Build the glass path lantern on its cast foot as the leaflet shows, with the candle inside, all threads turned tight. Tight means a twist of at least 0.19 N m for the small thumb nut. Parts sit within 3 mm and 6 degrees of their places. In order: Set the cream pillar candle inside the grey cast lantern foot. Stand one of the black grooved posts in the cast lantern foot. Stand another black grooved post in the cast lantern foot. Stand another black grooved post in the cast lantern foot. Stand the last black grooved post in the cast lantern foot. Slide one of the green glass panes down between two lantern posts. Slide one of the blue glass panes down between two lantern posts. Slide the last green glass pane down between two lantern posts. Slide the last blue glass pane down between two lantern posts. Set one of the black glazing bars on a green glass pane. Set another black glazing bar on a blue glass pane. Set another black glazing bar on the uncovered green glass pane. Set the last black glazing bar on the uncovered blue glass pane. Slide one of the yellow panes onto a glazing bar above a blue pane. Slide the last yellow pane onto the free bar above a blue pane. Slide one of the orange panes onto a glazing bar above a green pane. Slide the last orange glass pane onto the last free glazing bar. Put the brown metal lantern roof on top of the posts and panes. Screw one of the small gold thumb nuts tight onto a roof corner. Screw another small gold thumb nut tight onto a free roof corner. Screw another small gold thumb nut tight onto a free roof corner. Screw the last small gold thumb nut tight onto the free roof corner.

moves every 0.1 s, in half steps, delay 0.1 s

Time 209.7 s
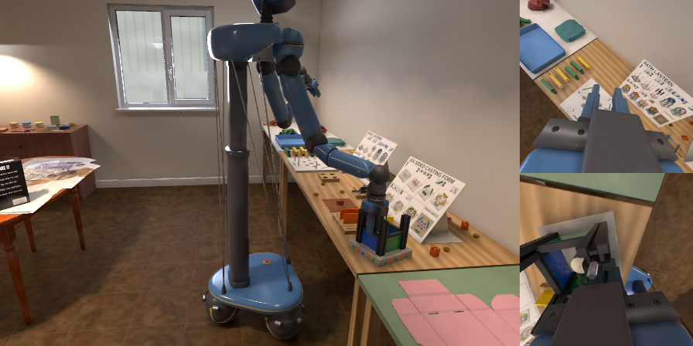C518 R611654539500600500410500456011e563581602 L598552825557565551567500426026e540586773

hold
hold
hold
hold
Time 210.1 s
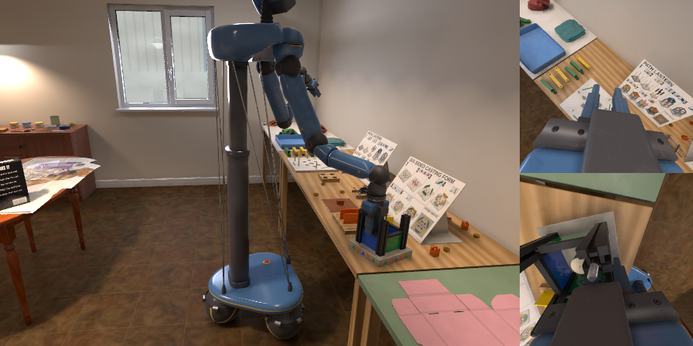C518 R611655539500600500410500456026e563581602 L598552825557565551567500426026e540586773

R497482500
R497462500
R500438500
R500416500
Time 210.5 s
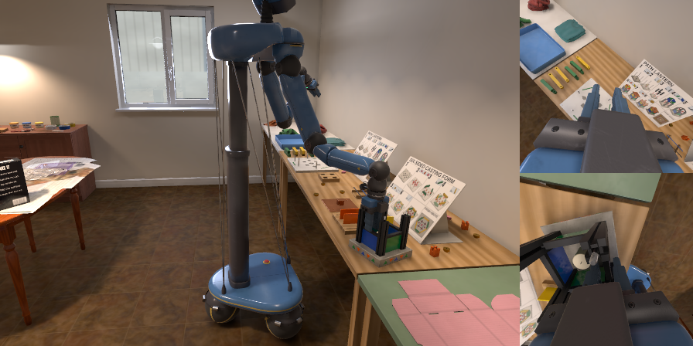C518 R610649539500600500410500456026e562582602 L598552825557565551567500426026e540586773

R500402500500498500500
R502402501502494501500
R507418511502484501500
R515440526500470500500
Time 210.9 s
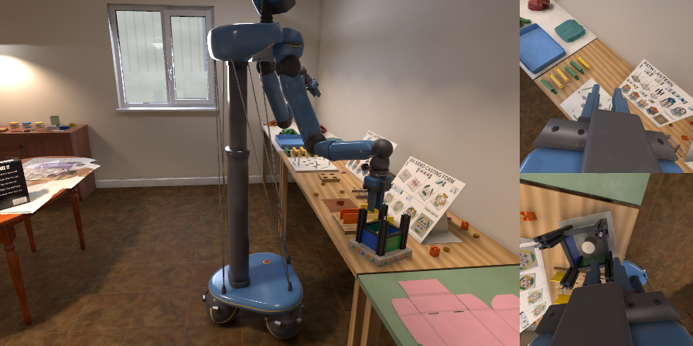C518 R611628540500600500412500453026e562582602 L598552825557565551567500426026e540586773

R527462549500458500500
R539478572502452501500
R548496589502452501500
R553510599500452500500
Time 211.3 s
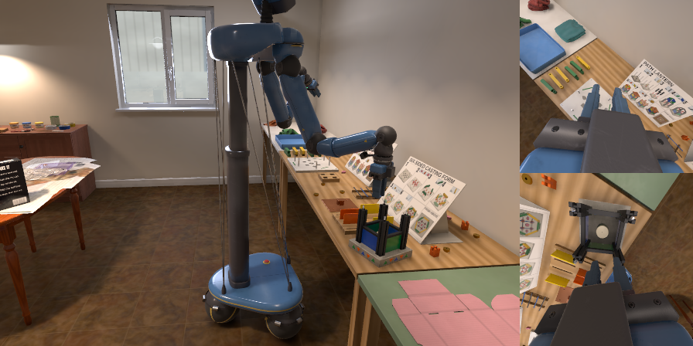C518 R618621552500600500432500427026e564583607 L598552825557565551567500426026e540586773

R555522600500452500500
R553532596501454498500
R551546592501452498500
R546560585500448500500
